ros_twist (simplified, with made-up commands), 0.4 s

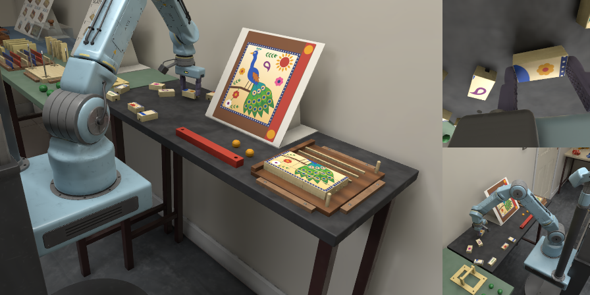R 547 228 32, 0 0 -100, 23 -97 0, 55. Base. Camera -249 -792 443, 63 64 -45, 73 -68 4

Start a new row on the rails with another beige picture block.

twist: {linear: {x: -0.053, y: -0.111, z: 0.099}, angular: {x: 0.00, y: 0.00, z: -0.46}}
gripper: {position: 0.045}
cmd_vel: {linear: {x: 0.000, y: 0.000}, angular: {z: 0.000}}
